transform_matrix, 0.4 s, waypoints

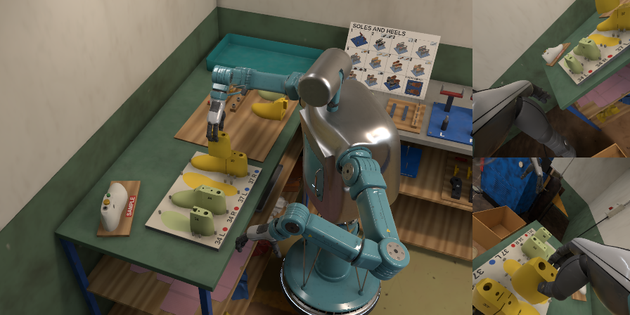R 466 -177 1037, -1 0 -100, 60 80 -1, 34, tips 15 22 124, 22 71 126, 4 71 125. L 449 350 997, 0 0 -100, -87 50 0, 96, tips 15 12 123, 21 -106 124, 4 -106 125. Base. Camera 705 1260 2246, -15 -72 -67, -97 23 -3
right matrix: -0.800 0.599 -0.012 0.466 0.600 0.800 -0.004 -0.177 0.007 -0.010 -1.000 1.037; gripper: 0.034; thumb: 0.015 0.022 0.124; index: 0.022 0.071 0.126; middle: 0.004 0.071 0.125
left matrix: -0.499 -0.866 -0.001 0.449 -0.866 0.499 -0.001 0.350 0.001 0.000 -1.000 0.997; gripper: 0.096; thumb: 0.015 0.012 0.123; index: 0.021 -0.106 0.124; middle: 0.004 -0.106 0.125
base: 0.000 0.000 0.000

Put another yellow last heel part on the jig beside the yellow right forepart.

right matrix: -0.803 0.596 -0.009 0.464 0.596 0.803 0.003 -0.100 0.009 -0.003 -1.000 0.998; gripper: 0.019; thumb: 0.019 0.060 0.109; index: 0.020 0.044 0.117; middle: 0.004 0.058 0.121
left matrix: -0.500 -0.866 0.002 0.449 -0.866 0.500 -0.003 0.350 0.002 -0.003 -1.000 0.997
